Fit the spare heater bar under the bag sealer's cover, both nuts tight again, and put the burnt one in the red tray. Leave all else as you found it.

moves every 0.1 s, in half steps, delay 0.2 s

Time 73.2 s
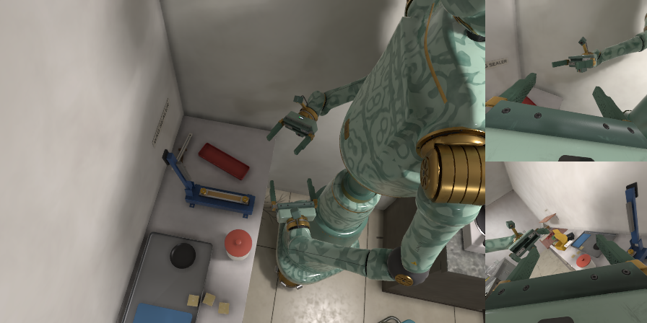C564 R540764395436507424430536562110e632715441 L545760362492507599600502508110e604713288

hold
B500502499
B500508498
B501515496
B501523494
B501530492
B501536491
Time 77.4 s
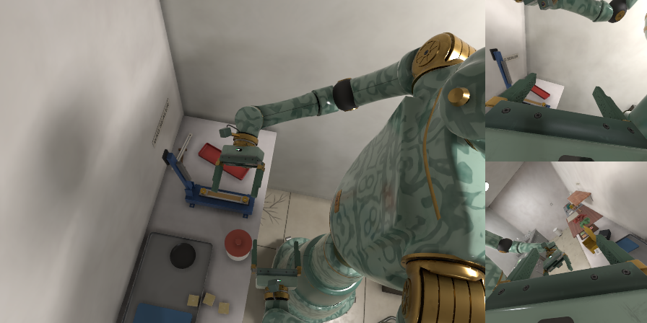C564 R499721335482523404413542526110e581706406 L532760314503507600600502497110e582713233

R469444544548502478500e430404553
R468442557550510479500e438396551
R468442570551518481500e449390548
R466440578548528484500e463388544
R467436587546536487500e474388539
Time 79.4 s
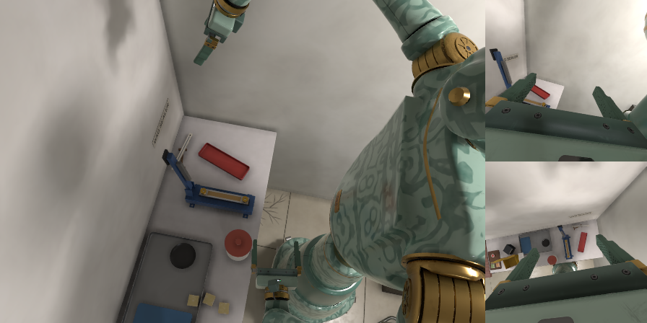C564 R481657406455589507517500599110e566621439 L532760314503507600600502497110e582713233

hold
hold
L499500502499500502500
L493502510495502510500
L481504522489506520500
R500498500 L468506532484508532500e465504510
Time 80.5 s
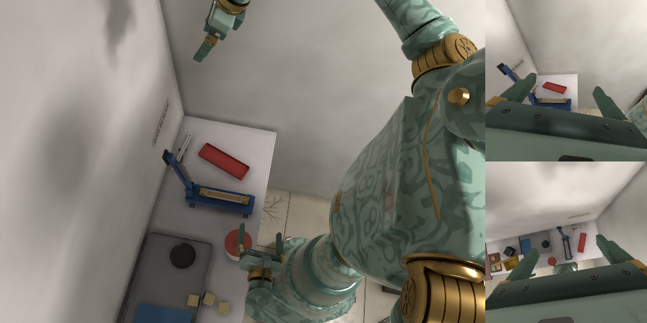C564 R481657407455589508519500598110e567620439 L519762325505527596590540484110e573714237

L369444558468512607500e422486525
L361416561470512615500e420480525
L365390559475510617500e422476525
L376364561480510618500e424470526
L397348561483510615500e430468524
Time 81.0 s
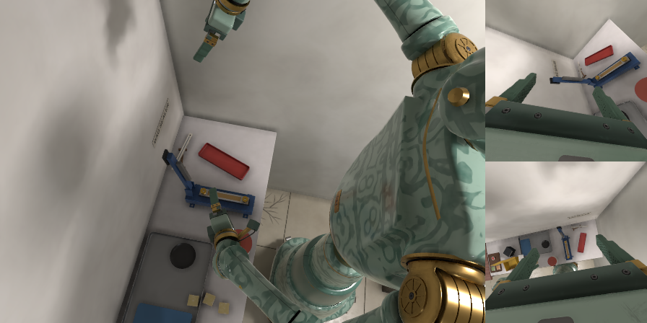C564 R481657407455589508519500598110e567620439 L486748341479546586520588458110e552711244

L421340560486510610500e436466523
R502500499 L446346553491510598500e445468520
L470358546493508585500e455470517
L486378539496508572500
L498406530498506557500
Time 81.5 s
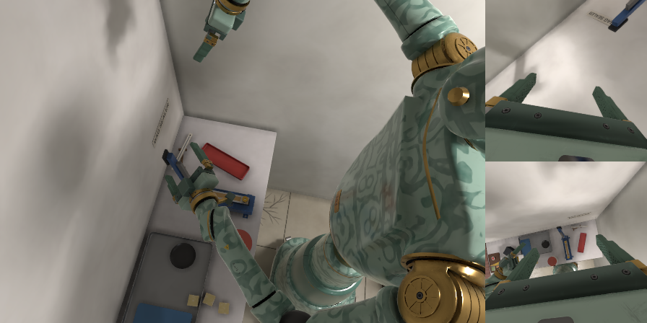C564 R481657407455589508519500598110e567620439 L464709356452520586436558450110e534702250

L501438518500504535500
L503470510501502516500
L502490501500500506500
hold
hold
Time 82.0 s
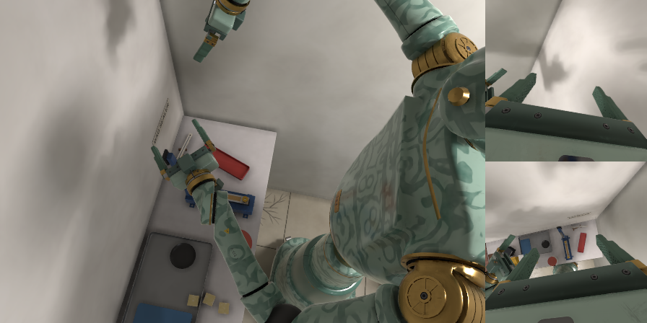C564 R481657407455589508519500598110e567620439 L463691362451503587417530453110e528697253

hold
L500498500
L501488504500502506500
L503470510499502517500
L506450515499504532500
L515426523498506544500
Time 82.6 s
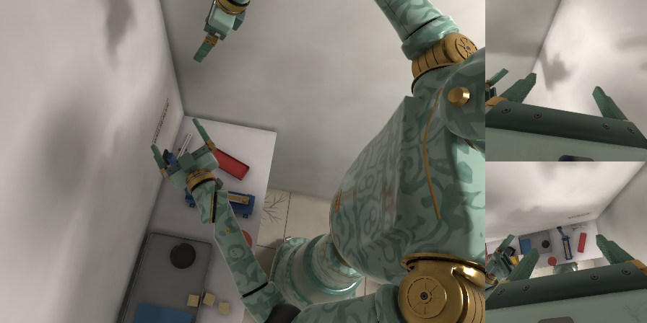C564 R481657407455589508519500598110e567620439 L463690363452502588416527453110e528697253

L525406528498508559500
L541390534500510571500
L559378537498512582500
L581372541500514594500
L605374541501518604500e459446516
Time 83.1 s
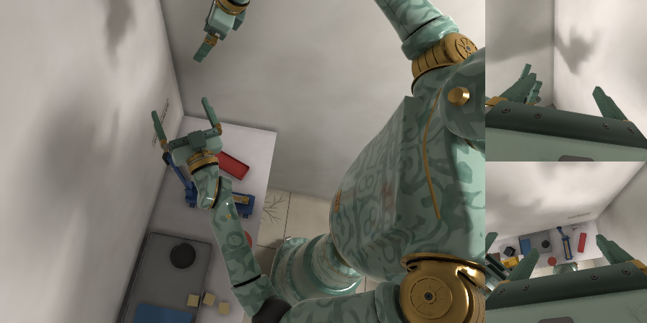C564 R481657407455589508519500598110e567620439 L469667370463481591411481459110e522692255

L628388538501520612500e459440516
L651410532501524618500e459432516
L663436524502528624500e461426515
L668472514502532629500e463420515
L663508503501536633500e466414514
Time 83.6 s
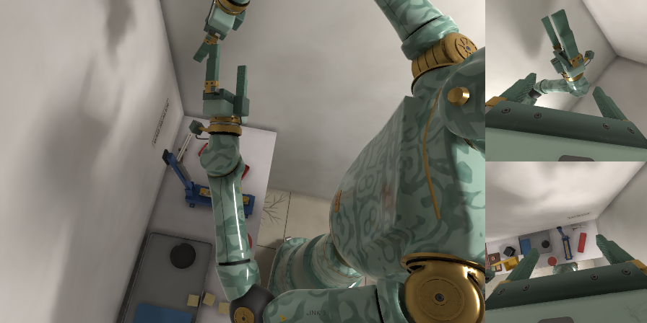C564 R481657407455589508519500598110e567620439 L501638380511464593463412470110e511677259

L645544490497538634500e472412512
L617572479494540631500e478412510
L580594469491542629500e482410511
L542604459488542624500e488408508
L505602453486540616500e495410505
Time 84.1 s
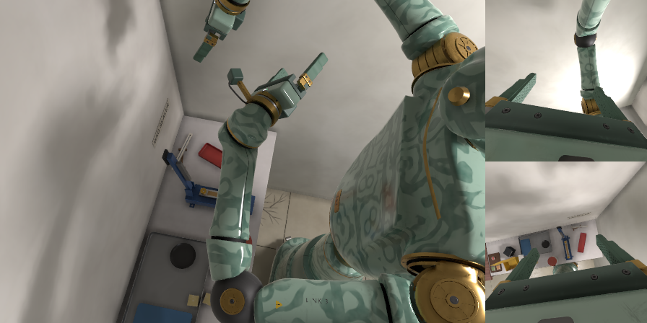C564 R481657407455589508519500598110e567620439 L538647378560513579561429466110e503655263

L473594449481536609500e499412504
L448576448479532602500e503420503
L429558450477530594500e507428509
R500496500501500502500 L420534454476524584500e509428504
R502502499 L421522456477520573500e511438503
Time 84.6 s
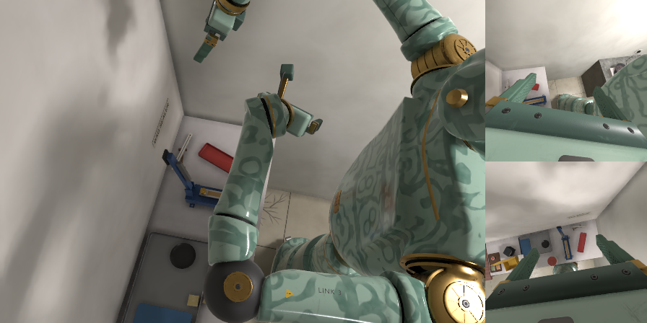C564 R481656407455589508519500598110e567620439 L533671365535576554582503443110e502633264

L427508463480516562500e511450503
L435498469484512552500e511456503
L449492475486508539500e509468502
L463490481489504528500e507476502
L480494489492502517500e505484503
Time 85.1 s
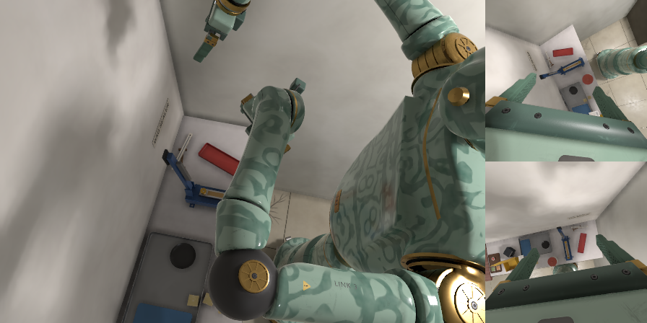C564 R481657407454588509519500598110e567620440 L513675355491593537560535428110e504618264

L493498496
L500500500501500502500
hold
L502498499500500500500
hold
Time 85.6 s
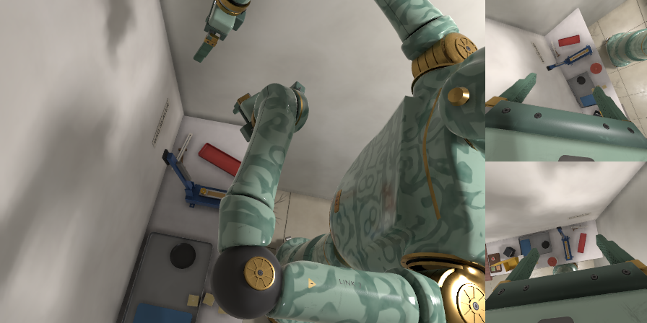C564 R481657407454588508519500598110e567620440 L509674353481592533555538425110e505615264

R502502499 L502502499
R502506499e498508501 L502508499e500508500
R500514500e498518499 L502514499e500514500
R500522500e498526499 L500520500e500522500
R500526500e498532501 L500526500e500528500
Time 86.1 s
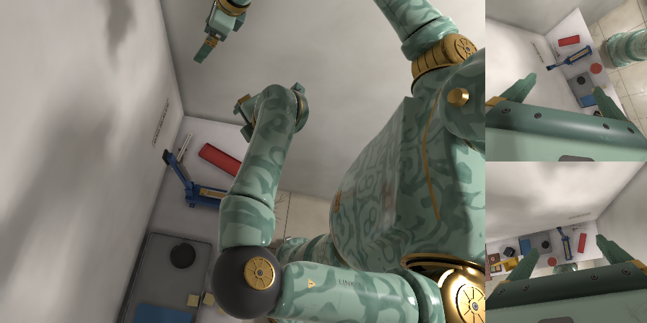C564 R481658407454588509519500598110e567621440 L509675353482593533555538425110e505615264

R502532499e498536501 L502534499e500532500
R502540499e498540501 L502540499e500536500
R502546499e498544501 L502544499e500542500
R502550499e498550501 L500550500e498546501
R500546500e498548501 L500548500e498544501
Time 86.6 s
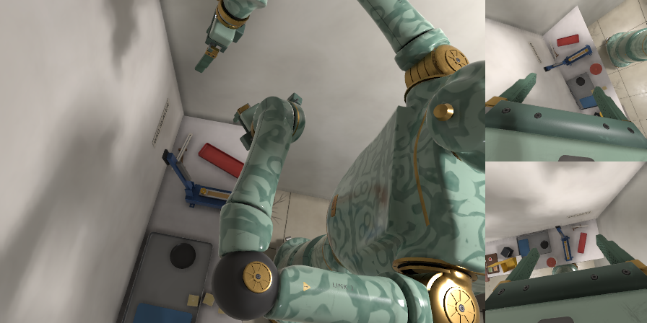C564 R481667407454588509519500598110e566629440 L509684353482592533555538425110e505623265

R500540500e498542501 L500542500e500540500
R501540498e498542501 L502540499e500540500
R501538498e498542499 L502538499e500540500
R502540499e498542501 L502540499e500540500
R502540499e500542500 L502540499e500540500
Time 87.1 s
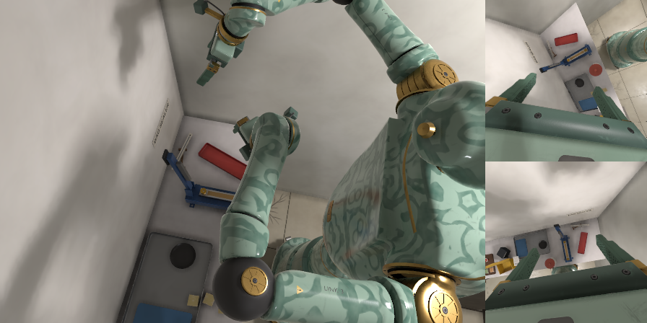C564 R481679407454588509519500598110e566642440 L509696353482593533555538425110e505635265

R500542500e498542501 L502540499e500542500
R500540500e498542499 L500538500e500540500
R502542499e498544501 L499542498e500542500
R502544499e498546501 L499544498e498544501
R502540499e498542501 L502540499e498540501
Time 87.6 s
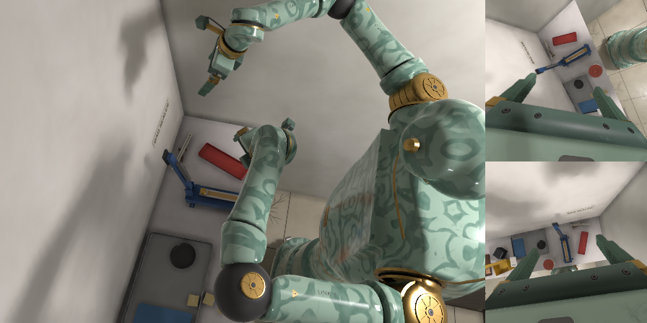C564 R481690407454588509519500598110e566653440 L509707353482593533555538425110e505645265

R500536500e498538501 L502536499e500536500
R500536500e498540501 L502538499e500538500
R502542499e498544501 L500542500e498544501
R502542499e498544501 L500542500e498542501
R500542500e498544501 L500542500e498542501
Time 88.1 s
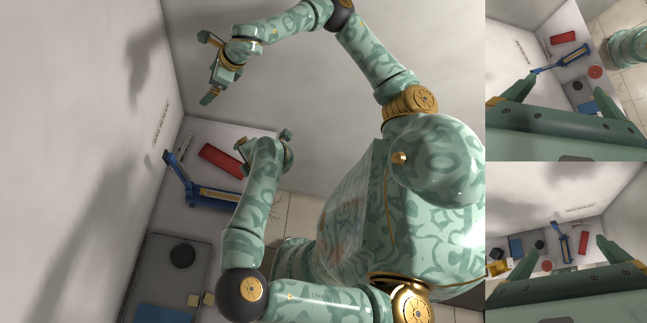C564 R481701407454588509519500598110e566664440 L509718353482593533555538425110e504656265

R500544500e496546501 L502544499e498544501
R502542499e496546501 L502542499e498544501
R502544499e496546501 L500544500e496544501
R499538498500500500500e496540501 L500538500e496540501
R499534498e496536501 L502534499e498536501
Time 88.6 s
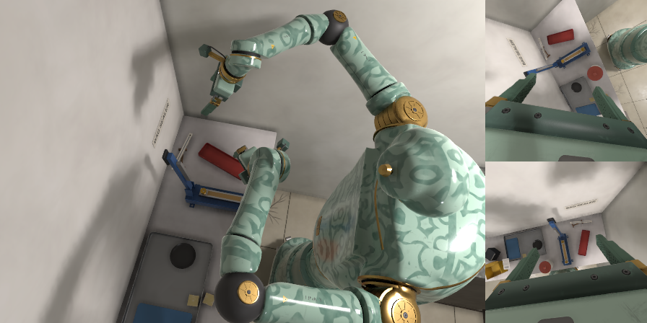C564 R481713407454588509519500598110e565677441 L509730353482592533555538425110e504668265

R502538499e498540501 L502538499e498538501
R502544499e497546503 L501544498e496544501
R500542500e497544503 L500542500e496542501
R500542500e497544503 L500542500e496542501
R502546499e497548503 L500546500e494546502
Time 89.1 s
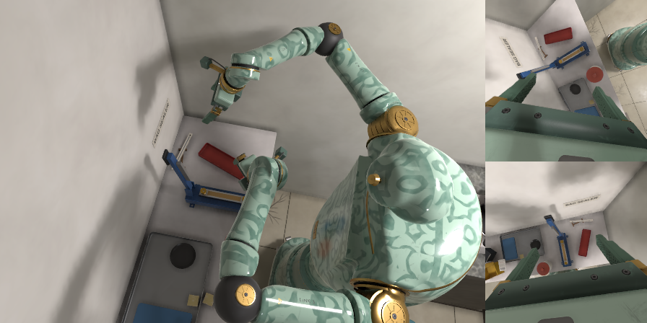C564 R481723407454588509519500598110e565688441 L509740353482593533555538425110e503678265

R502546499e497548503 L500544500e494546502
R500544500e497546503 L500544500e494544502
R500544500e495548504 L502546499e494546502
R500544500e495548504 L501544498e492546502
R502540499e495542504 L501540498e494540502
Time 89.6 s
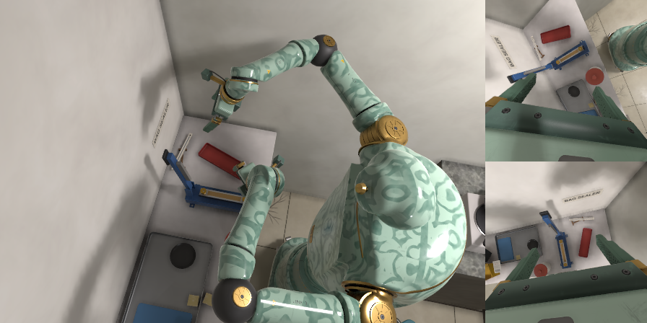C564 R480736407454589509519500598110e564700442 L509753353482592533555538425110e502690266

R502540499e495542504 L502540499e494540502
R502542499e495548504 L502544499e492544502
R500544500e493550504 L500544500e490546503
R500538500e495540504 L500536500e492538502
R502532499e495538504 L502532499e494534502
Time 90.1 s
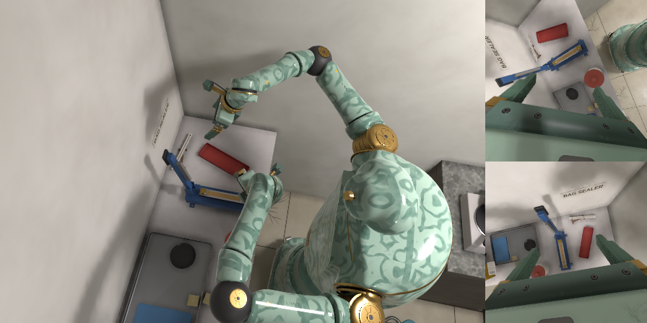C564 R481747407454589509519500598110e563712444 L509764353482593533555538425110e500702266

R504530499e495540504 L502532499e492538500
R502526499e495536504 L502526499e494530502
R500518500e498524501 L500518500e496518501
R502512499e495516504 L502512499e498510501
Le498506501
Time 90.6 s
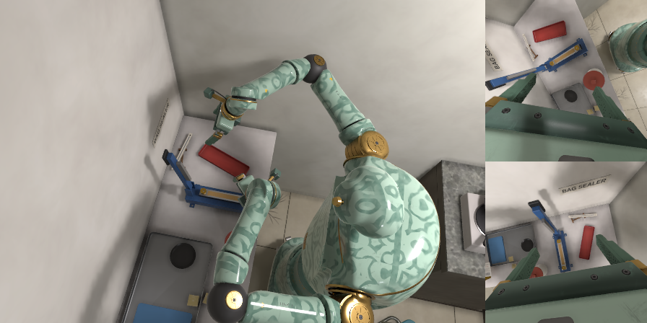C564 R481756407454589509519500598110e562723445 L509772353482593533555538425110e498711267

hold
hold
hold
hold
hold
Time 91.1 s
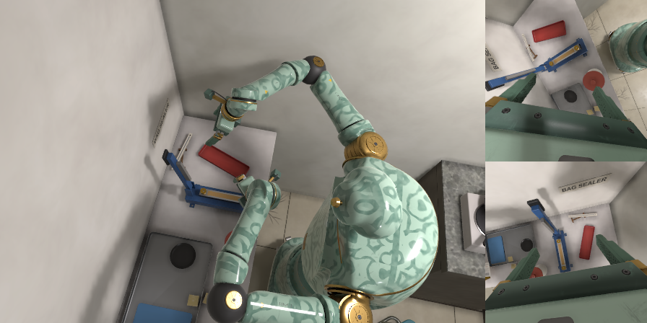C564 R481757407454589509519500598110e561725445 L509773353482592533555538425110e497713267

R500504500 L502504499
R500512500e496516501 L500514500e496514501
R500524500e494530502 L500526500e494526502
R498536501e493542504 L500536500e490538501
R498544501e491548505 L498542501e488542503
R500552500e493550506 L500550500e488542503
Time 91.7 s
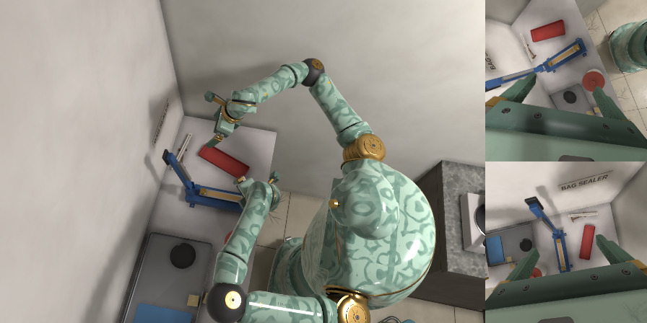C564 R481761407454589509519500598110e561728445 L509778353482593533555538425110e497716267

R502552499e491550507 L502552499e487546506
R500548500499500498500e491550507 L500548500e487548504
R500546500e490550507 L500546500499500498500e487548504
R500546500e491550507 L499546498e487548504
R502538499e491542507 L500536500e488538503
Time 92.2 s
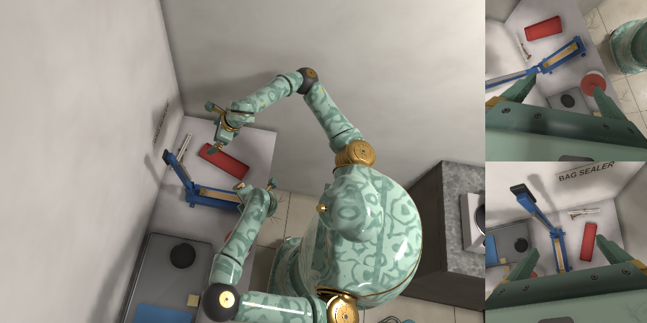C564 R480774407455589508519500598110e559742447 L509791353482593533555538425110e493728268

R501538498e491542507 L502536499e489538505
R499542498e490548507 L502542499e485544506
R498548501e490552507 L500548500e483548507
R500540500e491544507 L500540500e485540506
R504538499e491542507 L502538499e487538506
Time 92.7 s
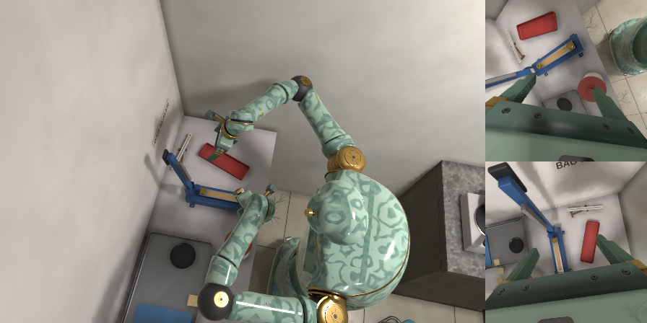C564 R480786407455589508519500598110e557754449 L509802353483593533555537425110e490739270

R504538499e492544509 L502540499e485540506
R500544500e490548509 L500544500e484544509
R500544500e490550507 L500544500e482544509
R500538500e490546507 L502538499e486540508
R502532499e491540507 L504532499e488534508
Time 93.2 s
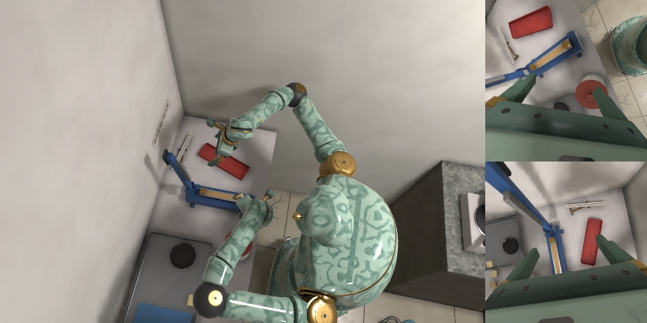C564 R480797407455589508519500598110e554767451 L509814353483593533555537425110e486751272

R502530499e491534507 L502530499e488530508
R502534499e492538509 L502534499e486534508
R502534499e490544507 L502534499e484536511
R502524499501500502500e490538507 L502526499501500502500e488532508
R504510499e493524504 L502514499
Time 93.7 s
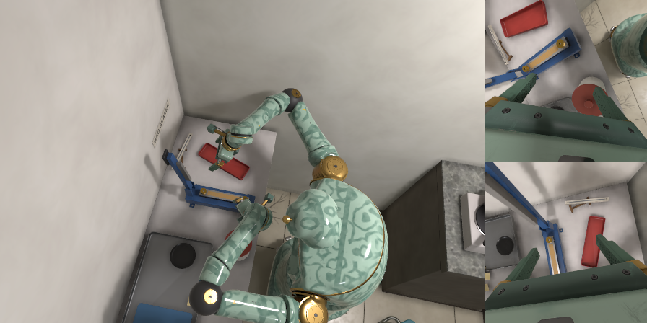C564 R480807407455589508519500598110e552777453 L509823353483593533555537425110e482760274

R506502498 L503504497
hold
hold
L500502500
hold
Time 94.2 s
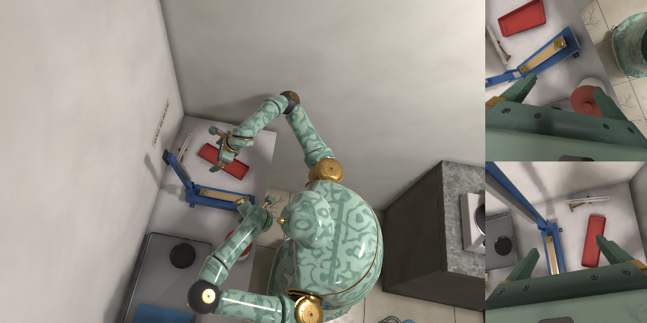C564 R481808407454588509519500598110e551783454 L510825353482592533555538425110e480764275

R500498494500500500491 L502502506500500500494
R499488475 L506504519495500497500
R491480453500500500467 L509510537490500495483
R476478430 L512516557485500492500
R459484422500500500474 L515524568482500488479
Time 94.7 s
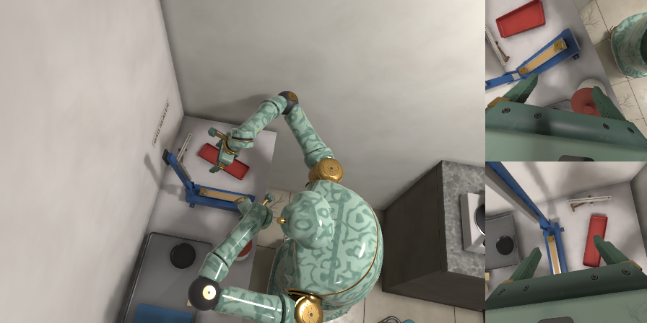C564 R480807404454589509519500598086e549782453 L510826356483594531555535424090e481764277

R438502437 L518534570477500486500
R428520460500500500492 L516542564473500485483
R439526482 L514544548475500486500
R460522497 L510542526480500487493
R481510499 L507534510485500490500
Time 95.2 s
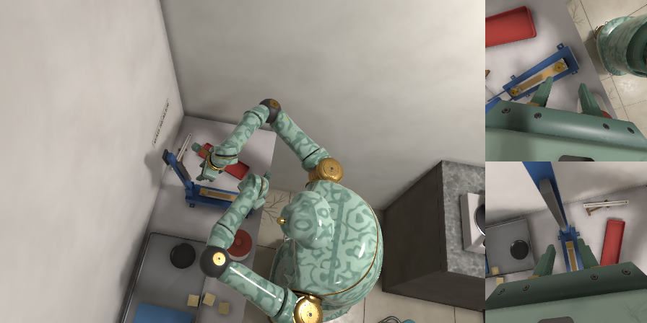C564 R466807389455589509519500598043e532778441 L514835373494599511558512420050e487768300

L505522503490500495500
L502510501
L500502500
hold
hold
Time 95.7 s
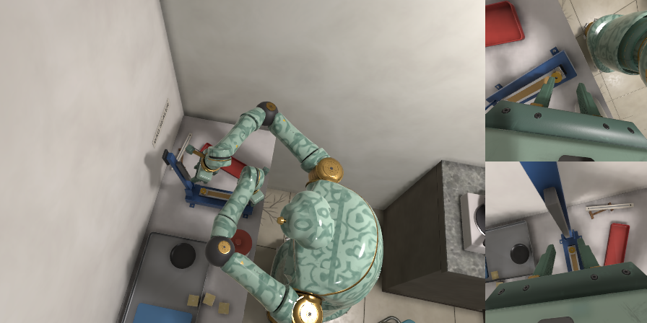C564 R462809389455589509519500598043e529780439 L515841375500600500559500419043e490773308

hold
hold
R502498499
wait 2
R488498503500500500463
R477498507
R473500508
R474502505
